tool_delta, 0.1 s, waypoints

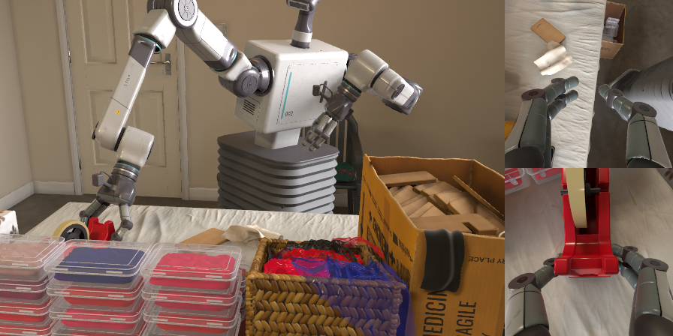R -339 454 981, -28 79 -55, -89 0 45, 61, tips 0 -40 145, 12 37 146, -12 38 146. L 153 285 1239, -58 81 5, 1 -5 100, 30, tips 0 24 145, 12 -23 146, -12 -23 147. Camera 504, 0 28 96, 100 -1 0

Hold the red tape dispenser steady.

R500500499500500500513t500493500i500507500m500506500 L500500501500501501501t500501500i500500500m500500500
